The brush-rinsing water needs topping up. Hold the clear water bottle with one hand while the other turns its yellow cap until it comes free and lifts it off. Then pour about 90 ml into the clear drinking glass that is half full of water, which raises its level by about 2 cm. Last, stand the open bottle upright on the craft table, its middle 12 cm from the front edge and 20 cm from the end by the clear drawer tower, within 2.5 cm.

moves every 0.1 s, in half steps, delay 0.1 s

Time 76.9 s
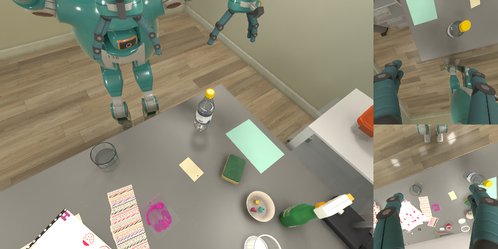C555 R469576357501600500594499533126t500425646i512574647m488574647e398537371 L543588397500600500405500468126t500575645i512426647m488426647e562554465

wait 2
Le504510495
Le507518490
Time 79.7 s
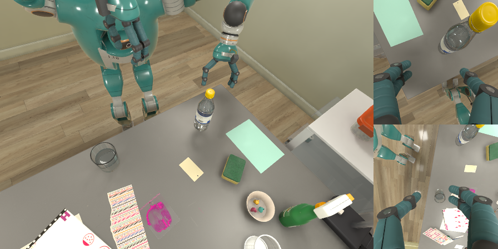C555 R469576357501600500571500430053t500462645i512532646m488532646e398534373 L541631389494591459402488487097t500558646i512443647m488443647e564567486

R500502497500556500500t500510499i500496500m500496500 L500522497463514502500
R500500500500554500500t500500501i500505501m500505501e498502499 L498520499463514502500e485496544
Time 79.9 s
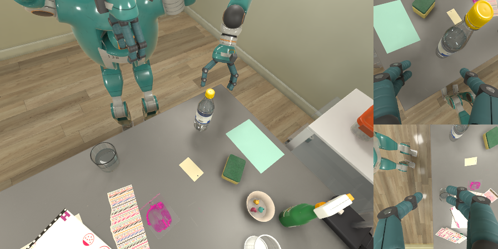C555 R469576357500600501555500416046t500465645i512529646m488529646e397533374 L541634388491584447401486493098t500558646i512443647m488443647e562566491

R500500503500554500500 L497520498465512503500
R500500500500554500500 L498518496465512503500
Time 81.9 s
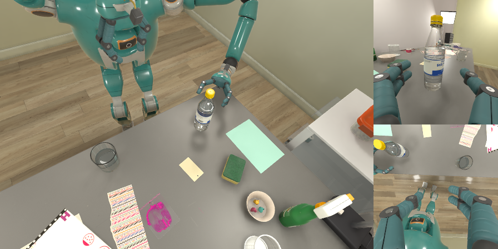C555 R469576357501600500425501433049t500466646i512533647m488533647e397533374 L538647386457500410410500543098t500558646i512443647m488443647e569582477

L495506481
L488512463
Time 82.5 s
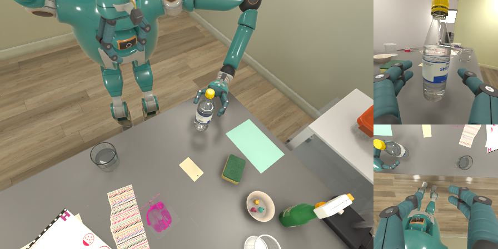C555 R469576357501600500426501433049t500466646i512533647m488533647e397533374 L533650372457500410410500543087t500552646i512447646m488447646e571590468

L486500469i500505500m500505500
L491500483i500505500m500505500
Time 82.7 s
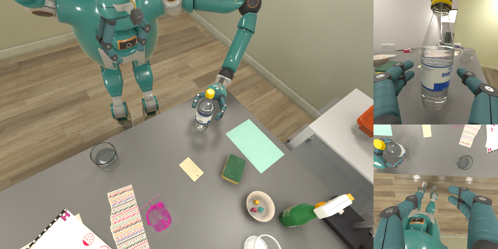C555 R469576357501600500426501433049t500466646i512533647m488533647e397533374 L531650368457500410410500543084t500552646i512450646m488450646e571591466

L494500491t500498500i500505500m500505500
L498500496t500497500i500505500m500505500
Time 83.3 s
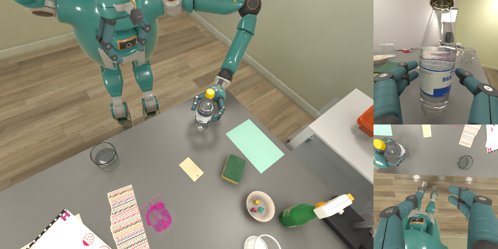C555 R469576357501600500426501433049t500466646i512533647m488533647e397533374 L531650367457500410410500543070t500546646i512459646m488459646e571592465

Lt500497500i500505500m500505500
Lt500496500i500505500m500505500
Lt500495500i500505500m500505500
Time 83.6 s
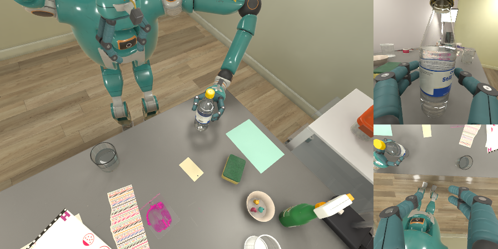C555 R469576357501600500426501433049t500466646i512533647m488533647e397533374 L531650367457500410410500543066t500545646i512462646m488462646e571592465

Lt500495500i500505500m500505500
Lt500495500i500501500m500499500
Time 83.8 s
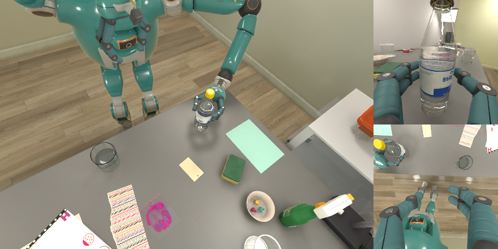C555 R469576357501600500426501433049t500466646i512533647m488533647e397533374 L531650367457500410410500543061t500542646i512464647m488464647e571592465

Li500503500m500503500
Lt500489499i500508499m500508499
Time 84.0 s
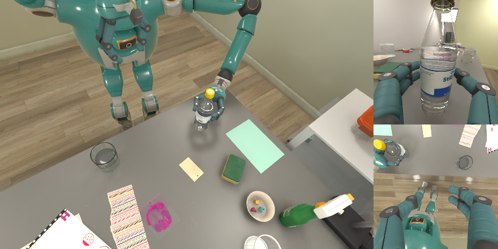C555 R469576357501600500426501433049t500466646i512533647m488533647e397533374 L531650367457500410410500543060t500541646i512464647m488464647e571592465

Lt500482497i500514498m500515498
Lt500481496i500515497m500515497
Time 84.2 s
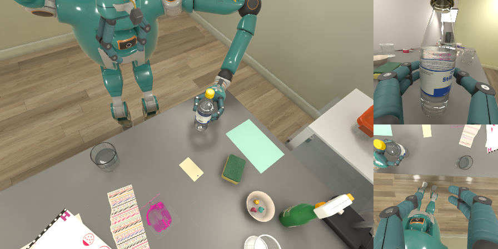C555 R469576357501600500426501433049t500466646i512533647m488533647e397533374 L531650367457500410410500543058t500540646i512465647m488465647e571592465

R500502500 Lt500480496i500516497m500516497
R506504499498502499500 L498492499t500480496i500516497m500516497
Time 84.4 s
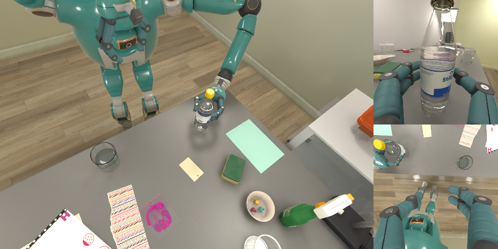C555 R469576357501600500426501433049t500466646i512533647m488533647e397533374 L530650367457500410410500543055t500538645i512467646m488466646e571592465

R515510496498502496500 L495484496498500499500
R530520493498506493500 L484472485496500495500
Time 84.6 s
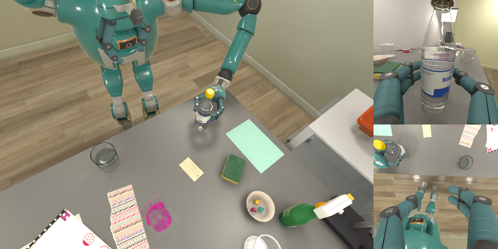C555 R470577357501600500425501434049t500466646i512533647m488533647e398534373 L530649367457501410410500543053t500537645i512468646m488468646e571591465

R543530490497508490500 L469466474494500491500e498492486
R555542487495512486500 L453468459492500487500e498502473
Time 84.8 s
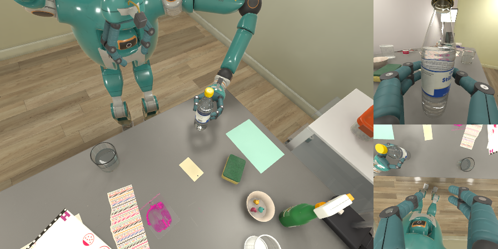C555 R474579356504600499423503436049t500466646i512533647m488533647e400535373 L528646365458500409410503542052t500537645i512468646m488468646e570590464

R564552486493514482500 L440478450492500484500e497512460
R565558484493514482500 L436488446492500484500
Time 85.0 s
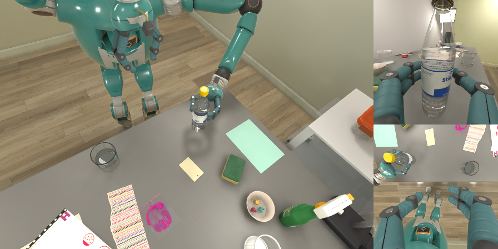C555 R480584354510599497421506439049t500466646i512533647m488533647e403537372 L523643360458500409410509542052t500537645i512468646m488468646e570592460

R561556486493514482500 L438488446492500484500
R551552489494512485500 L445494453494500485500
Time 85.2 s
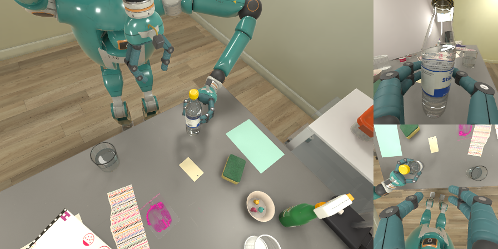C555 R487591352516599494418509444049t500466646i512533647m488533647e406540371 L516642354458500409411516542052t500537645i512469646m488468646e569595454

R542544491494510488500 L453496462494500488500
R528530493497508490500 L468498473494500491500
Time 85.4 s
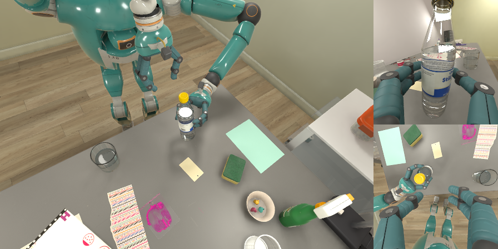C555 R493596351520598491416512447049t500466646i512533647m488533647e408543370 L510642349458500409412521541052t500537645i512469646m488468646e568597450

R516518495498504493500 L482498484498500493500
R507510498 L492500494498500496500
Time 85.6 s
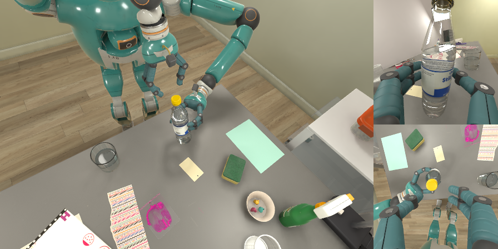C555 R495599350523597490415515449049t500466646i512533647m488533647e409544370 L507642346458500409412525541052t500537645i512469646m488468646e568598448

hold
hold
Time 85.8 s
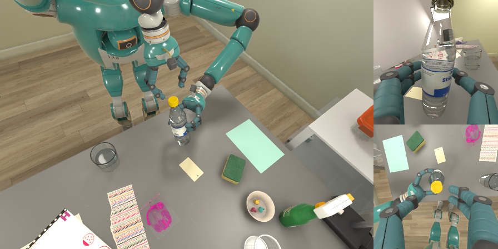C555 R496600350523597489415515449049t500466646i512533647m488533647e409544370 L506642346457500410413526541052t500537645i512469646m488468646e568599447

hold
R500506500
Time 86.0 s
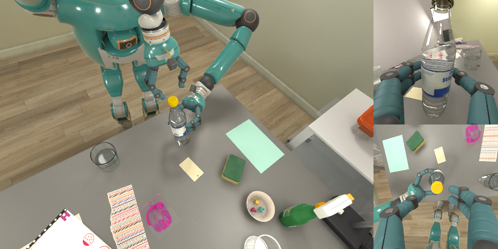C555 R496600350524597489415515449049t500466646i512533647m488533647e409544370 L506642346457500410413526541052t500537645i512469646m488468646e568599447

R503516500 L500498500
R507530498
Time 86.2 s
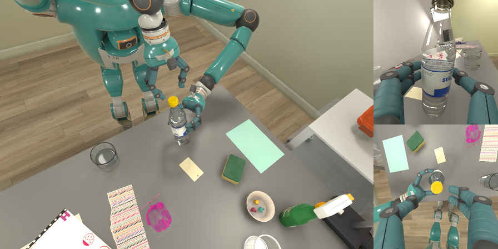C555 R496601350524597489415515449049t500466646i512533647m488533647e409544369 L506642346457500409413526541052t500537645i512469646m488468646e568599447

R509538494
R508534496
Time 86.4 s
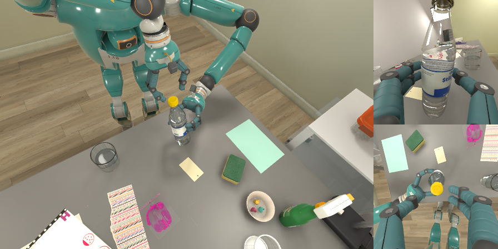C555 R497604350523597489415515449049t500466646i512533647m488533647e410546369 L506642346457500409413526541052t500537645i512469646m488468646e568599447

R507524498t500505500i500496500m500496500
R503516500i500495500m500495500
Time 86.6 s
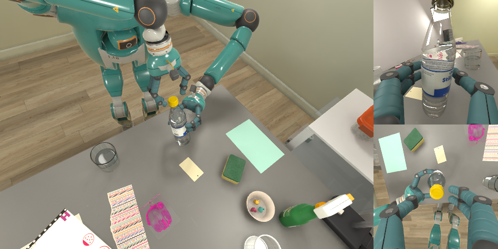C555 R498608349524597489415515449049t500466646i512533647m488533647e411548368 L506642346457500409413526541052t500537645i512469646m488468646e568599447

R501510498t500505500i500495500m500495500
Rt500506500i500495500m500495500
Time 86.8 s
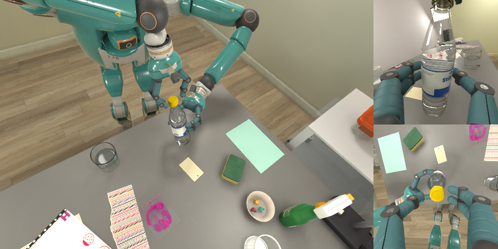C555 R498609349523597489415515449042t500470646i512529647m488529647e411548368 L506642346457500409413526541052t500537645i512469646m488468646e568599447

Rt500506500i500495500m500495500
Rt500506500i500495500m500495500
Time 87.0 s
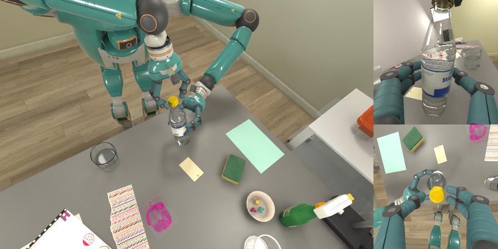C555 R498610349523597489415515449037t500473646i512527647m488527647e411548368 L506642346457500409413526541052t500537645i512469646m488468646e568599447

Rt500506500i500495500m500495500
Rt500506500i500495500m500495500
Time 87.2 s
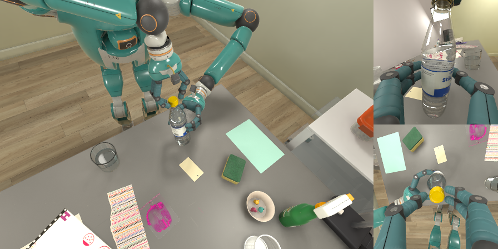C555 R498610349524597489415515449030t500477646i512524647m488524647e411548368 L506642346457500409413526541052t500537645i512469646m488468646e568599447

R500500500t500506500i500495500m500495500
Rt500501500i500495500m500499500
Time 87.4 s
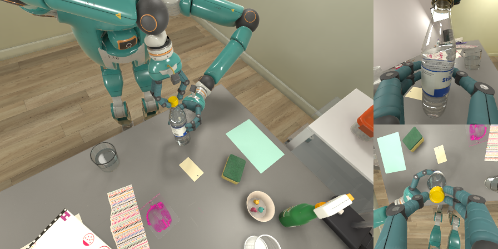C555 R498610349524597489415515449026t500479646i512522647m488522647e411548368 L506642346457500409413526541052t500537645i512469646m488468646e568599447

Rt500506498i500496499m500495499
Rt500517493i500488496m500487496
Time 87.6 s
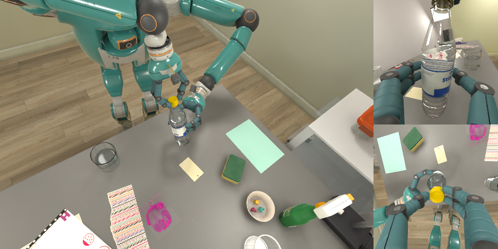C555 R498610349524597489415515449025t500479646i512521647m488522647e411548368 L506642346457500409413526541052t500537645i512469646m488468646e568599447

Rt500527487i500482492m500480492
Rt500528486i500480492m500478491
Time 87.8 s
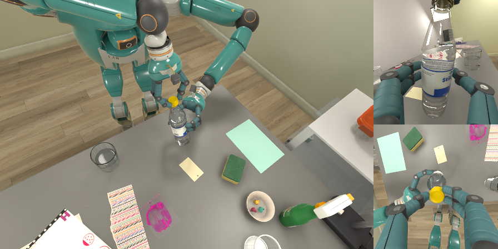C555 R498610349524597489415515449022t500481646i512520647m488521647e411549368 L506642346457500409413526541052t500537645i512469646m488468646e568599447

Ri500479492m500477491
hold
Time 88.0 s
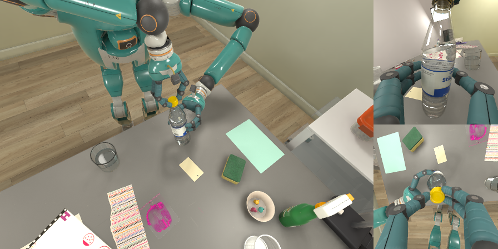C555 R498610349523597489415515449021t500482645i512519646m488521647e411549368 L506642346457500410413526541052t500537645i512469646m488468646e568599447

hold
Ri500480492
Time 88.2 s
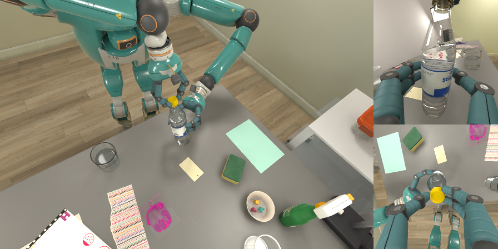C555 R498610349523597489415515449021t500482645i512519646m488521647e411549368 L506642346457500410413526541052t500537645i512469646m488468646e568599447

hold
R499498502
hold
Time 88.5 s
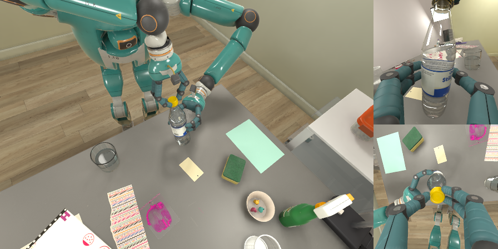C555 R498610349523597489415515449021t500482645i512519646m488521647e411549368 L506642346457500409413526541052t500537645i512469646m488468646e568599447

hold
R499498502497492500500
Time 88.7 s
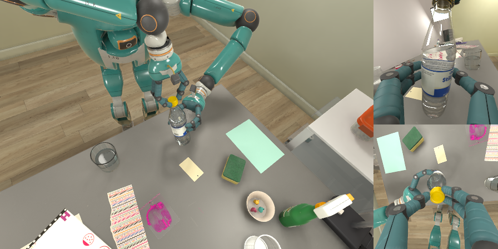C555 R498610349523597489415515449021t500482645i512519646m488521647e411548368 L506642346457500410413526541052t500537645i512469646m488468646e568599447

R500498503496482502500e500496503
R500498503493472502500
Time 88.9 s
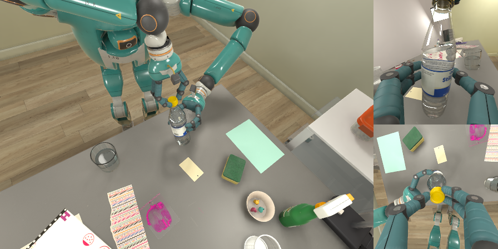C555 R498610349523597489417514446021t500482645i512519646m488521647e411548368 L506642346457500409413526541052t500537645i512469646m488468646e568599447

R499498502492468504500
R499498502492464504500
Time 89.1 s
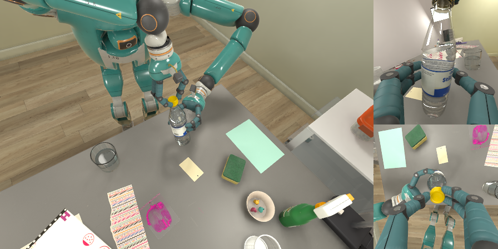C555 R498610349524596488424511436021t500482645i512519646m488521647e411548368 L506642346458500409413526541052t500537645i512469646m488468646e568599447

R499498502492460504500
R499498502488454506500
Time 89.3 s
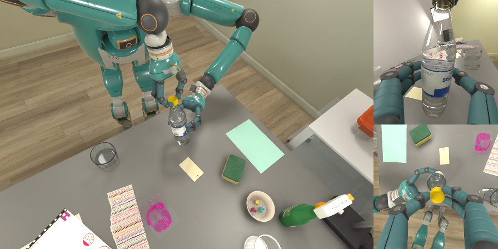C555 R498610349524597489433508426021t500482645i512519646m488521647e411550367 L506642346458500409413526541052t500537645i512469646m488468646e568599447

R499498502487444508500
R498498503484432508500e496506495
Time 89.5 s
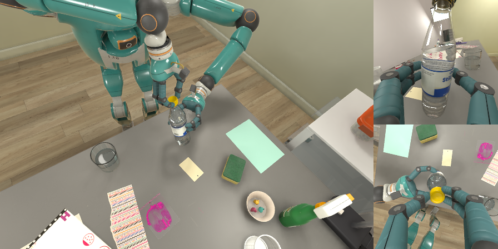C555 R498610349523597488448502415021t500482645i512519646m488521647e411551366 L506642346458500409413526541052t500537645i512469646m488468646e568599447

R498498503481420508500
R496498502479410511500
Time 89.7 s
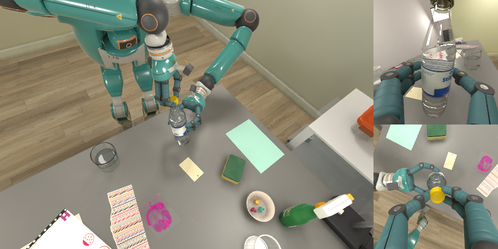C555 R498610350524596488472495404021t500482645i512519646m488521647e410551366 L506642346457500409413526541052t500537645i512469646m488468646e568599447

R496498502478404513500e496510492
R497498500477402510500
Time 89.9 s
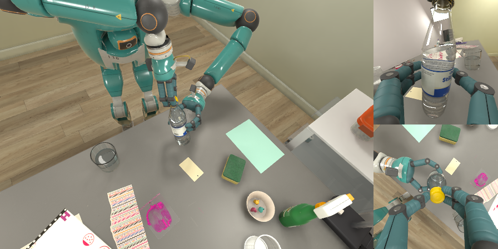C555 R498610350523597488507486401021t500482645i512519646m488521647e410553364 L506642346457500409413526541052t500537645i512469646m488468646e568599447

R497498500477402510500
R496502499478402513500e498512493
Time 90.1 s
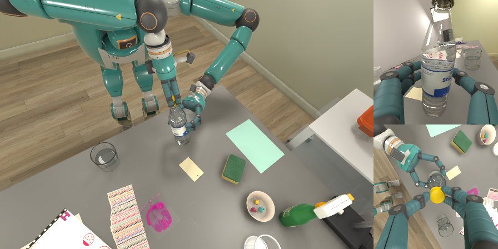C555 R498610350524596488542479412021t500482645i512519646m488521647e409555363 L506642346457500409413526541052t500537645i512469646m488468646e568598447

R497498500478402513500
R496498502476402512500
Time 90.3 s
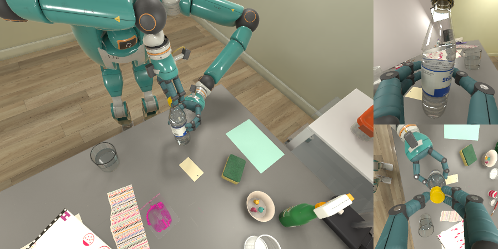C555 R497610349524596489571475435021t500482645i512519646m488521647e409556363 L506642346457500409413526541052t500537645i512469646m488468646e568599447

R496498499476402512500
R497498498476402512500e501508496
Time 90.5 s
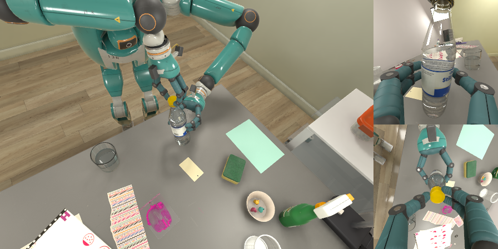C555 R497610350524596488591473467021t500482645i512519646m488521647e408557361 L506642346457500410413526541052t500537645i512469646m488468646e568599447

R498498499478402513500
R498496499478402513500
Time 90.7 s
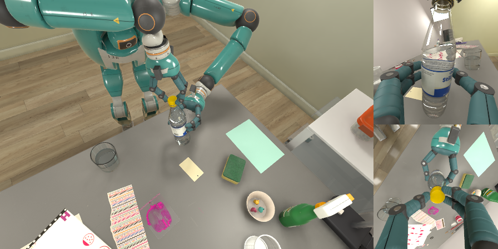C555 R497610349524596489597476504021t500482645i512519646m488521647e408558361 L506642346457500409413526541052t500537645i512469646m488468646e568599447

R500496497476402512500e502508497
R500498497476400512500
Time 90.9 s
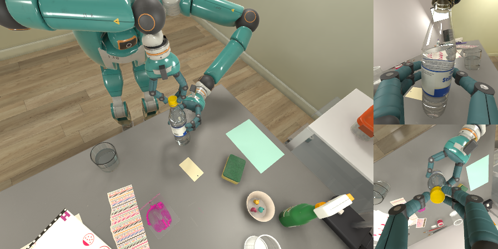C555 R497609349524597489590482541021t500482645i512519646m488521647e409560361 L506642346457500409413526541052t500537645i512469646m488468646e568599447

R500498497476402512500
R501498498476402512500e501506498
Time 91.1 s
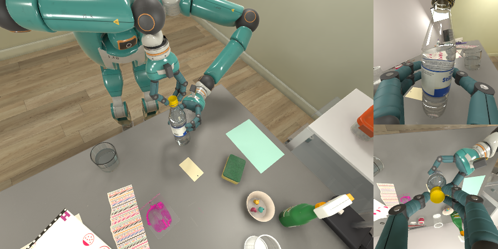C555 R497609349524596489569491572021t500482645i512519646m488521647e409561360 L506642346457500409413526541052t500537645i512469646m488468646e568599447

R501496498476402512500
R500496500476402512500
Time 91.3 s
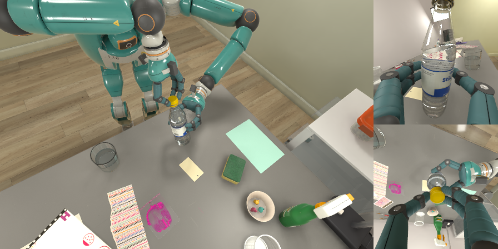C555 R497609348524596489539501592021t500482645i512519646m488521647e409562360 L506642345457500409413526541052t500537645i512469646m488468646e568599447

R500498500476402512500e506504499
R503498500475402513500
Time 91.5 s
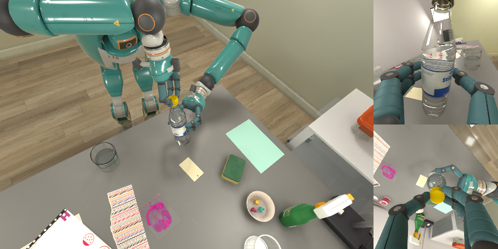C555 R497609348524596489504510599021t500482645i512519646m488521647e409563360 L506642346457500409413526541052t500537645i512469646m488468646e568599447

R503496500476402512500
R502496501476402512500
